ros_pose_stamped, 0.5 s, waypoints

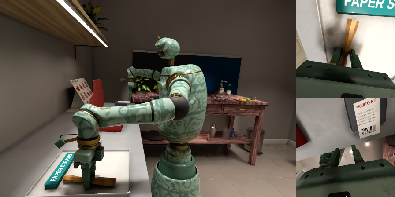R 371 -343 149, 2 1 -100, 0 -100 -1, 37. L 436 605 18, 0 -1 -100, -10 -100 1, 30. Base. Camera 277 1111 384, -4 -98 -17, -100 3 5
right_pose: {position: {x: 0.3714, y: -0.3425, z: 0.1486}, orientation: {x: -1.000, y: 0.001, z: -0.009, w: 0.007}}
right_gripper: {position: 0.0373}
left_pose: {position: {x: 0.4364, y: 0.6048, z: 0.0181}, orientation: {x: 0.999, y: -0.048, z: 0.000, w: 0.003}}
left_gripper: {position: 0.0298}
base: {forward: 0.0000, left: 0.0000, turn_left: 0.000}

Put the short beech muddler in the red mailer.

right_pose: {position: {x: 0.3717, y: -0.3426, z: 0.1484}, orientation: {x: -1.000, y: 0.001, z: -0.009, w: 0.007}}
left_pose: {position: {x: 0.4368, y: 0.6050, z: 0.0186}, orientation: {x: 0.999, y: -0.048, z: 0.000, w: 0.002}}
left_gripper: {position: 0.0238}
base: {forward: -0.0001, left: 0.0000, turn_left: 0.000}
